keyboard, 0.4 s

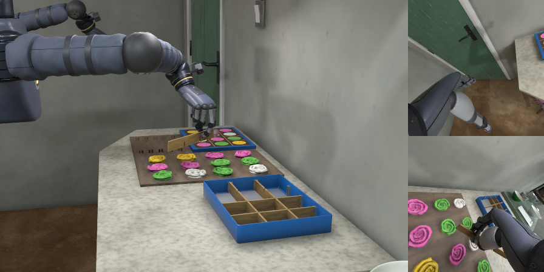R -3 320 1329, -2 100 -2, 78 0 -62, 0, tips 15 40 124, 24 54 125, 6 54 125, -10 42 56, -22 41 51. L -390 171 1908, 0 100 0, -68 0 -73, 96, tips 15 12 123, 21 -106 124, 4 -106 125, -13 -107 122, -28 -104 102. Base. Camera 436, 0 24 97, 100 0 0

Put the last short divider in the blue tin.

R> d46 f1 s86 e13
